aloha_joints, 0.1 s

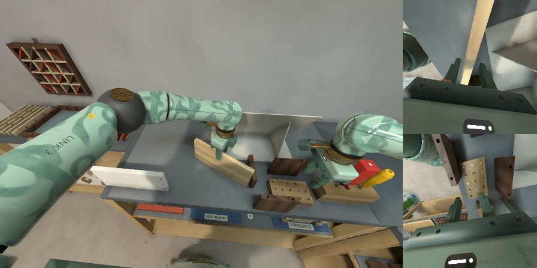R joints 88 72 -95 121 112 -98 -10, 382 -330 195, 0 0 -100, 100 -1 0, 40. L joints 92 -5 -111 62 122 -83 148, 497 -48 141, 0 -1 -100, 85 -52 0, 42. Torso joints 387. Base. Head 5 46. Camera 130 6 625, 70 6 -72, 8 -100 0
[1.613, -0.079, -1.941, 1.084, 2.129, -1.446, 2.585, 0.38, 1.538, 1.250, -1.654, 2.108, 1.958, -1.704, -0.173, 0.36, 0.387, 0.000, 0.000, 0.000, 0.081, 0.798]

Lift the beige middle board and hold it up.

[1.536, -0.097, -1.959, 1.026, 2.068, -1.396, 2.548, 0.38, 1.538, 1.250, -1.654, 2.108, 1.958, -1.705, -0.173, 0.36, 0.386, 0.000, 0.000, 0.000, 0.081, 0.798]
